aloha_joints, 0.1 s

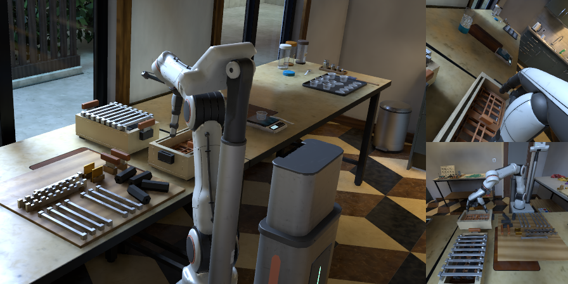R joints 38 18 77 -58 76 43, 511 -496 156, -2 -7 -100, -4 -100 7, 99, tips 21 -15 175, 22 148 176, 9 62 105, -14 57 94, -31 56 84. Torso joints 237. Base. Camera -575 1061 867, 49 -79 -38, -83 -55 8
[0.666, 0.310, 1.340, -1.009, 1.324, 0.743, 0.73, 0.021, -0.015, 0.175, 0.022, 0.148, 0.176, 0.009, 0.062, 0.105, -0.014, 0.057, 0.094, -0.031, 0.056, 0.084, 0.237, 0.000, 0.000, 0.000]

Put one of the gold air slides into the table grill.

[0.636, 0.301, 1.354, -1.025, 1.341, 0.767, 0.64, 0.021, -0.007, 0.176, 0.021, 0.132, 0.178, 0.009, 0.062, 0.105, -0.014, 0.057, 0.094, -0.030, 0.056, 0.084, 0.237, 0.000, 0.000, 0.000]
